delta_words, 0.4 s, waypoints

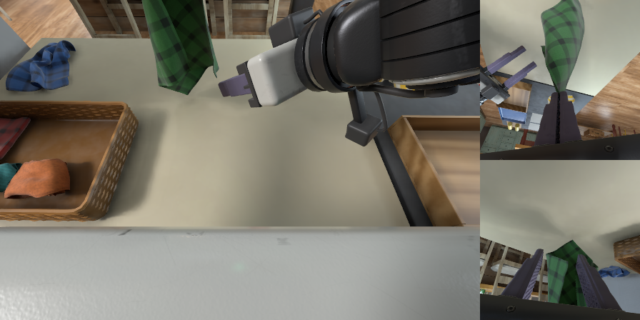R 3 220 286, -45 64 62, -82 -1 -58, 56. L -116 28 384, 62 78 8, -37 20 91, 2. Base. Head 0 60. Camera 1145, 0 87 50, 100 0 0

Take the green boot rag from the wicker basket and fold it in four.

R left 14 tipnear 2 cw 12 tipright 1 L right 1 away 2 ccw 2 close 2 B500500500
